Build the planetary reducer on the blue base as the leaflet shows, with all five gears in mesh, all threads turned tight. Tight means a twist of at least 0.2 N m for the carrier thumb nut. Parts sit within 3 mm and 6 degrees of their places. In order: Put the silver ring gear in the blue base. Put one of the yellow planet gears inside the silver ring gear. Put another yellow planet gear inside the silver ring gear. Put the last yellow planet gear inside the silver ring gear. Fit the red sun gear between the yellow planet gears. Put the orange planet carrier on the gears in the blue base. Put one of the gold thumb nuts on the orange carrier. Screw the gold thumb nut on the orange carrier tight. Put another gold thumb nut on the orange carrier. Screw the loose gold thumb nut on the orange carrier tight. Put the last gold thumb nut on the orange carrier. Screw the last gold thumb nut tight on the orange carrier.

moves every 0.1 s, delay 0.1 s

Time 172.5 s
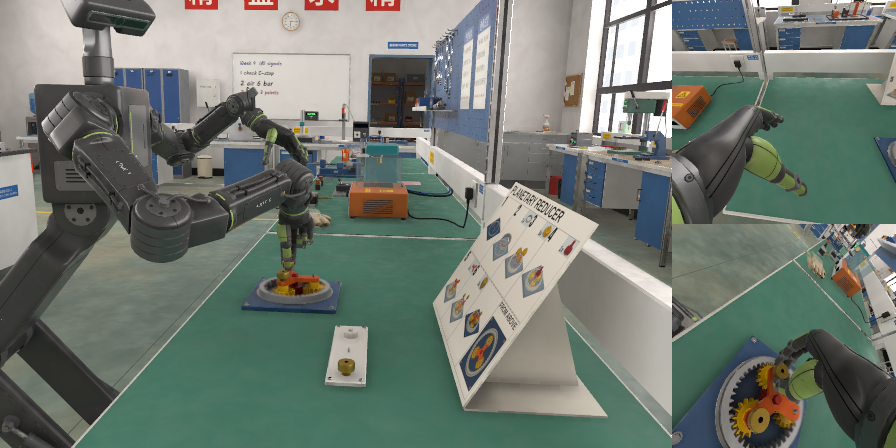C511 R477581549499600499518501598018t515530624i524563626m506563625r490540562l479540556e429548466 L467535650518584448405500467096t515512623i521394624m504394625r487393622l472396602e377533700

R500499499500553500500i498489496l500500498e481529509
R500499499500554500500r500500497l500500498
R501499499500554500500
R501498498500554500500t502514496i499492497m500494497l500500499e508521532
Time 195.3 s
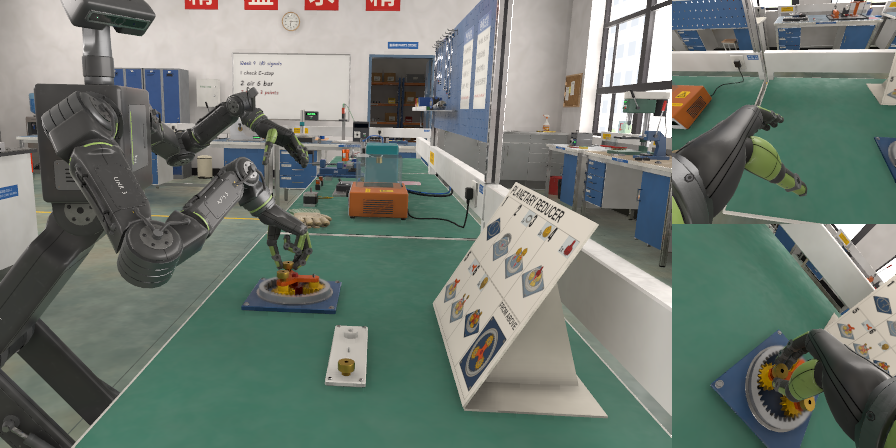C511 R478582549500600501599500517018t514529624i524562626m506562625r490541558l479540552e427558474 L467536650518584449405500467096t515512623i521394624m504394625r487393622l472396602e377533700

R500499499499514500500t500497500i500504500m500504500
Rt501496499i500507500m500506500r500500501l500500501
Rt502496499i500506500r500500502l500500502
Rt502497500r500501504
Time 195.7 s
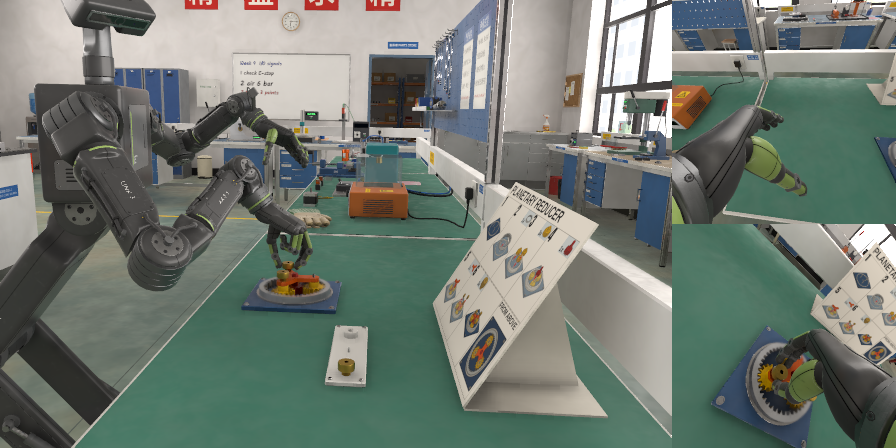C511 R478582549501600501600500498027t514525624i525567625m506567625r490540559l478540554e429562481 L467536650518584448405500467096t515512623i521394624m504394625r487393622l472396602e377533700

Rt501500500i499501500m501501500r500501504
Rl500500502
Rt500501500r500500502
R499500498r499500502
Rl500500502
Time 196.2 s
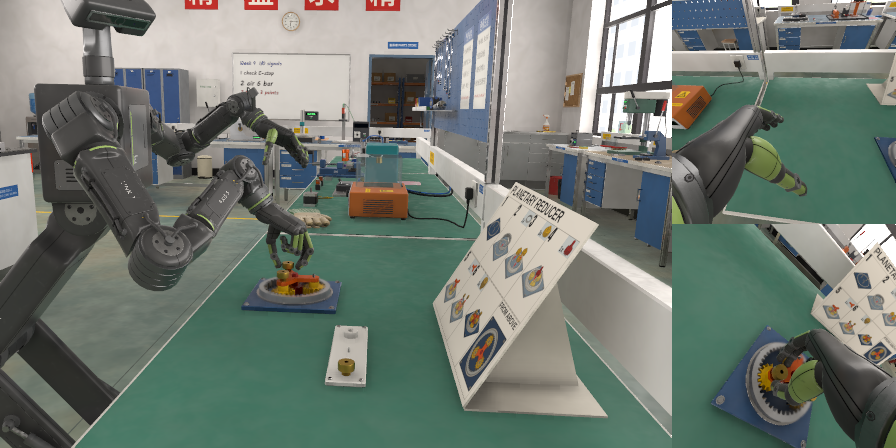C511 R478582549500600500600500499030t515524624i524570625m507569625r491541564l478540556e429562481 L467536650518584448405500467096t515512623i521394624m504394625r487393622l472396602e377533700

Rr500500502
hold
Rl501500501
R499499499500492500500
R499499499500481500500
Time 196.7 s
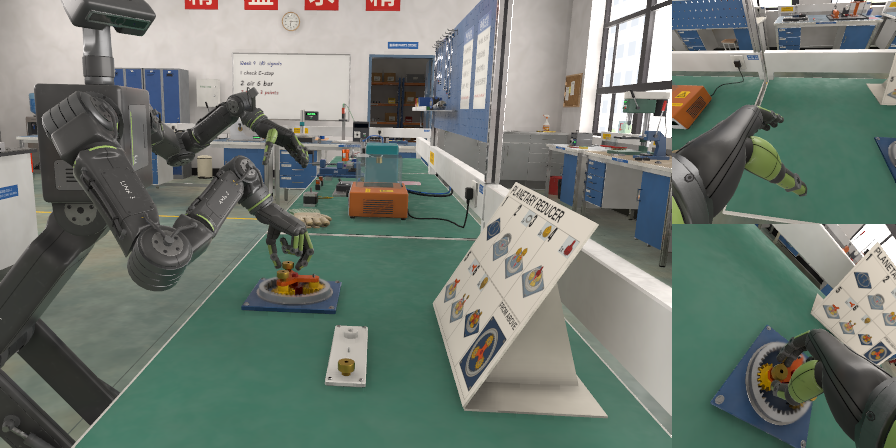C511 R478582549500600500600500499030t515524624i524570625m507569625r490541566l478540558e429562481 L467536650518584448405500467096t515512623i521394624m504394625r487393622l472396602e377533700

R499499499500467500500l500499501
R499499500500454500500
R499498499500448500500
R499498499501448500500
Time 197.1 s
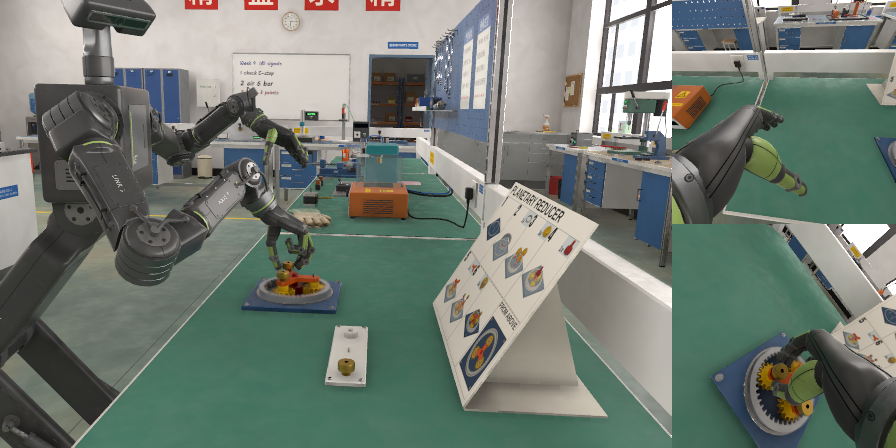C511 R478582549499600499585501553030t515524624i524570625m507569625r490540566l479539560e426553467 L467536650518584448405500467096t515512623i521394624m504394625r487393622l472396602e377533700

R499498500501449500500
R499498500501450500500
R500499500501449500500t500504500i500495500m500496500
R500499500501448500500
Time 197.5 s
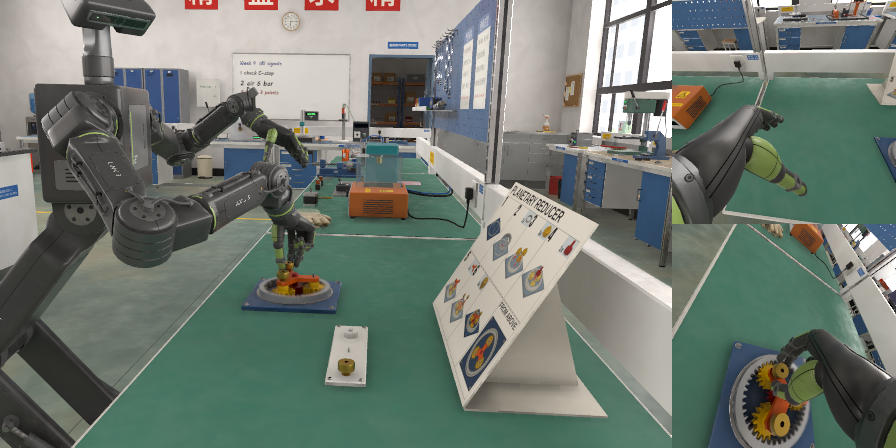C511 R478582549499600499534501594030t515524624i524570625m507569625r490540566l479539560e429546465 L467536650518584449405500467096t515512623i521394624m504394625r487393622l472396602e377533700

R499499500501451499500t500504500i500495500m500496500
R498499500501461499500t500503500i500495500m500496500
R498499500500480500500t500503500i500499500m500496500
R499499499500504500500t500499500i500499499m500501500
